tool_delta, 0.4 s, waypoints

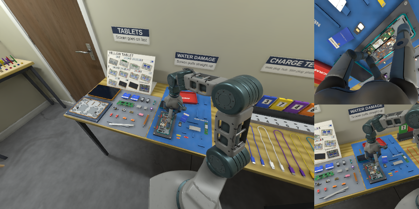R 96 581 487, 0 100 0, -96 0 29, 0, tips 0 -9 157, 108 0 151, 0 9 157, -106 0 152. Base. Camera 633, 0 72 70, 100 0 0

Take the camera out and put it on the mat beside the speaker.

R546455490t500508496i501500500m500487492r508500503 B500500500
